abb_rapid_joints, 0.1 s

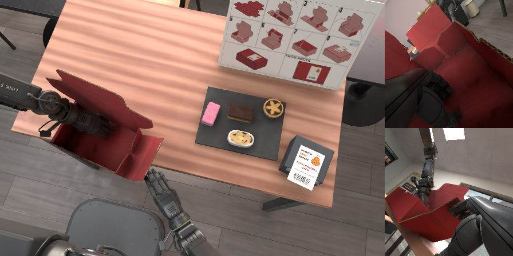R joints -7 71 -66 104 -136 -60 170, 283 -214 853, 59 60 -53, 37 38 85, 81, tips 13 -10 103, 17 88 105, 3 90 105, -10 90 102, -24 87 86. L joints 91 18 -143 96 -15 6 90, 408 17 814, 0 -1 -100, 2 100 -1, 33, tips 13 -19 103, 18 -65 105, 3 -64 105, -10 -66 102, -23 -68 92. Torso joints 781. Base. Camera 194 -362 1812, 29 8 -95, 23 -97 -1
T_ROB_R: MoveAbsJ [-7.3,70.9,-66.1,104.2,-136.2,-59.5,169.6], vmax, fine, tool0;
T_ROB_R: g_MoveTo 80.6;
T_ROB_R: Set_thumb [12.7,-10.2,102.9];
T_ROB_R: Set_index [17.3,88.1,104.5];
T_ROB_R: Set_middle [3.4,89.8,105.3];
T_ROB_R: Set_ring [-10.2,89.7,102.5];
T_ROB_R: Set_little [-23.8,87.0,86.3];
T_ROB_L: MoveAbsJ [90.7,17.7,-142.6,96.2,-14.5,5.6,90.3], vmax, fine, tool0;
T_ROB_L: g_MoveTo 32.6;
T_ROB_L: Set_thumb [12.5,-19.2,103.3];
T_ROB_L: Set_index [18.0,-65.0,104.7];
T_ROB_L: Set_middle [3.2,-63.7,104.6];
T_ROB_L: Set_ring [-10.3,-65.8,102.1];
T_ROB_L: Set_little [-23.4,-67.5,91.9];
Set_torso [780.6];
Set_base [0.0,0.0,0.0];

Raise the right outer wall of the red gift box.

T_ROB_R: MoveAbsJ [15.3,71.3,-84.8,104.2,-138.0,-59.3,174.8], vmax, fine, tool0;
T_ROB_R: Set_thumb [12.8,-10.3,102.8];
T_ROB_R: Set_index [18.3,90.0,103.5];
T_ROB_R: Set_middle [3.2,89.9,105.0];
T_ROB_R: Set_ring [-10.2,89.8,102.5];
T_ROB_R: Set_little [-24.0,88.0,86.1];
T_ROB_L: MoveAbsJ [89.5,17.6,-142.8,95.1,-14.9,5.7,89.8], vmax, fine, tool0;
T_ROB_L: g_MoveTo 38.4;
T_ROB_L: Set_thumb [12.6,-13.4,104.4];
T_ROB_L: Set_index [17.9,-64.1,105.1];
T_ROB_L: Set_middle [3.2,-64.7,105.3];
T_ROB_L: Set_ring [-10.3,-65.8,102.2];
T_ROB_L: Set_little [-23.5,-67.7,91.9];
Set_torso [779.5];
Set_base [0.0,0.1,0.0];
